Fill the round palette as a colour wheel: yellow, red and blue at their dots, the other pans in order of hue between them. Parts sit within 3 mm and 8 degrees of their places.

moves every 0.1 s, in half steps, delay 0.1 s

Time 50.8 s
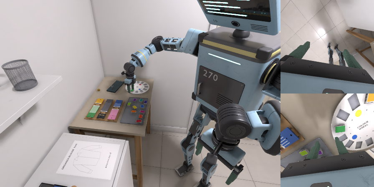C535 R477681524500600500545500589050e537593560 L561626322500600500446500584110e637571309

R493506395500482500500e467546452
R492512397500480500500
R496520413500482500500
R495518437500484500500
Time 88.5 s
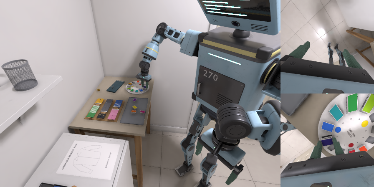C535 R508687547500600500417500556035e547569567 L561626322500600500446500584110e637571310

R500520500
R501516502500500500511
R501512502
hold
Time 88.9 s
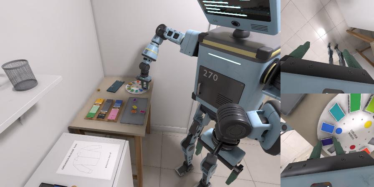C535 R508690547500600500417500556045e546572567 L561626322500600500446500584110e637571310

hold
hold
R500480500
R497464495500500500504
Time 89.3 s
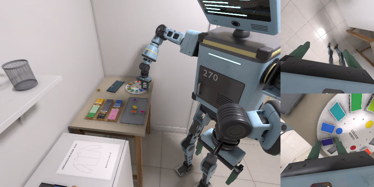C535 R508691547500600500417500556046e546572567 L561626322500600500446500584110e637571310

R490464474500506500500
R483474448500512500500
R475482425500512500500
R471486409500514500500
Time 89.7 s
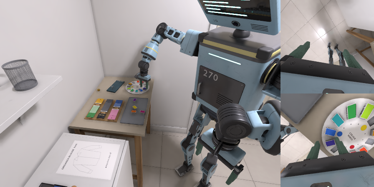C535 R505683539500600500420500560050e547569567 L561626322500600500446500584110e637570310

R468488404500514500500
R468492404500514500500
R468496404500514500500
R468498404501514502500
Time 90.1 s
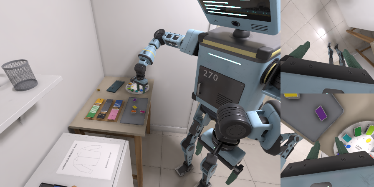C535 R498681518500600500427500568050e542581565 L561626322500600500446500584110e637571310

R468502404501514502500
R470506403500514500500e464576451
R470510403500514500500e461570441
R470512407500512500500
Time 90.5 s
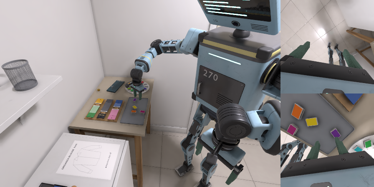C535 R491682497500600500435500576050e535598557 L561626322500600500446500584110e637570310

R477518424500512500500
R480516443498514501500
R490510469
hold
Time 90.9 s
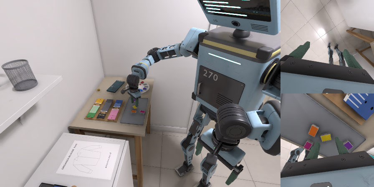C535 R486685482500600500443501582050e528610544 L561626322500600500446500584110e637570310

hold
hold
hold
hold
R500514500
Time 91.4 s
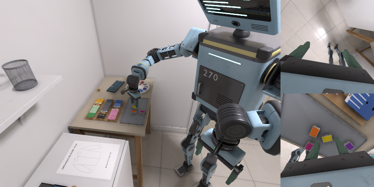C535 R486685482500600500442500582050e528611543 L561626322500600500446500584110e637570310

R500528500
R502532499
R499526498500500500483
R499516498
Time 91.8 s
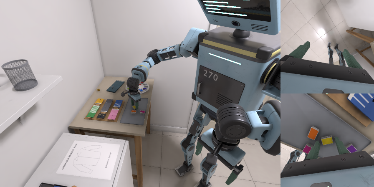C535 R486691482500600500442500582050e528613542 L561626322500600500446500584110e637570310

R500506500
hold
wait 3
R500476500
R498454505501498502500
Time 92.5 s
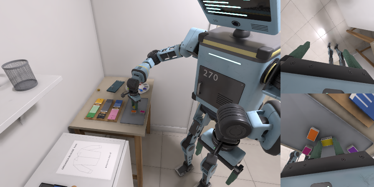C535 R486692482500600500442501582035e528614542 L561626322500600500446500584110e637570310

R492454527501488502500
R489472554500476500500
R483482578499472498500
R478484594499470498500
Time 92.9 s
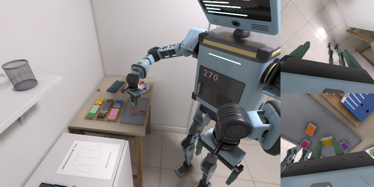C535 R485684488500600500435500576035e529608547 L561626322500600500446500584110e637570310

R477488599500470500500
R478490598500470500500
R478492598500472500500
R477494599500472500500
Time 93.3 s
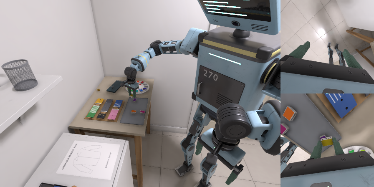C535 R480681508500600500420500560035e534598556 L561626322500600500446500584110e637570310

R477498599500470500500
R478500598500470500500
R478504598500470500500
R478506598500470500500
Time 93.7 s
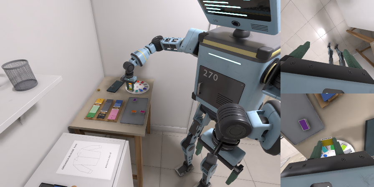C535 R475680530500600500409500541035e537591561 L561626322500600500446500584110e637570310

R478508598501470502500
R479510596501470502500
R482514580500470500500
R486516558500472500500
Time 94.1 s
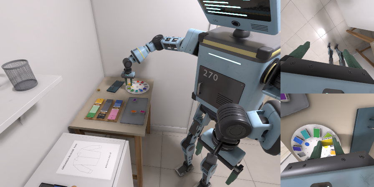C535 R471682552500600500402500520035e538590561 L561626322500600500446500584110e637570310

R493520529502482499500
R499522510
R500516500
R500506500501500502500
